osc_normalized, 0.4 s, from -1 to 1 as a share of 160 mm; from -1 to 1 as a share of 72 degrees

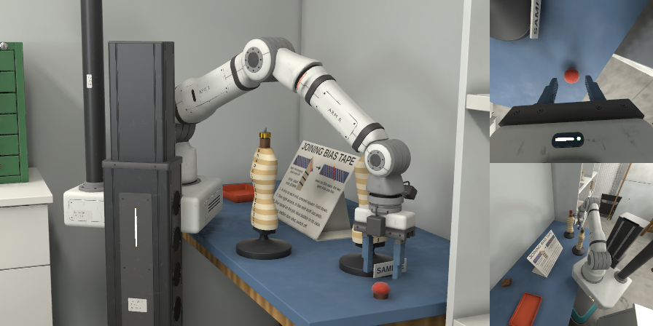R -339 -561 58, 0 0 -100, -47 -88 0, 54. Base. Camera -1707 -550 495, 97 19 -17, 19 -98 1

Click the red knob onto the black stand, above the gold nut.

[0.000, -0.005, -0.071, 0.000, 0.000, 0.000, 0.02, 0.000, 0.000, 0.000]
